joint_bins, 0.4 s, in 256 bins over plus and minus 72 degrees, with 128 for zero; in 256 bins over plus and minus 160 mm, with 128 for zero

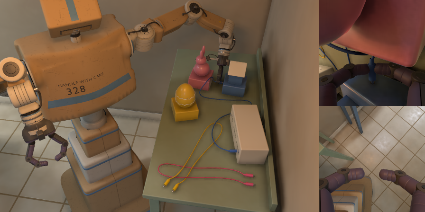R joints 137 39 -99 126 -84 13 -92, 402 -245 263, 44 1 -90, -2 -100 -2, 22, tips 0 -19 130, 0 19 130. L joints 73 107 -109 63 -53 59 7, 145 638 22, 41 -46 -79, -53 58 -61, 5, tips 0 11 128, 0 -10 128. Torso joints 440. Base. Camera 1087 -243 1056, -64 36 -68, 51 86 -2

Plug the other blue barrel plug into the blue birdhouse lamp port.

128 128 128 127 128 128 128 44 128 128 128 128 128 128 128 120 128 117 130 132 133 0 128 128 128 128 128 128 128 128 128 128
